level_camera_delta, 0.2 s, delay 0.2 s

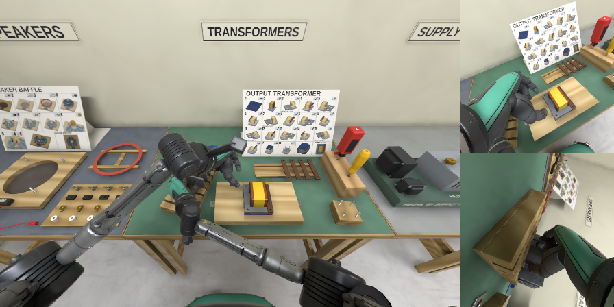R -155 533 393, 26 42 87, -96 0 29, 25, tips 15 19 124, 15 74 125, 6 44 74, -10 40 66, -21 39 59. L 19 381 304, 42 90 -5, -12 0 -99, 26, tips 15 -18 125, 15 -75 126, 6 -43 74, -10 -40 66, -22 -39 60. Base. Head 0 42. Camera 584, 0 70 72, 100 0 0

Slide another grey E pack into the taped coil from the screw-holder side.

R500500500500500500493t500503500i500493500m500500499r500500499l500500500 L500500500500500500499t500500500i500500500m500500500r500500500l500500500 B500500500
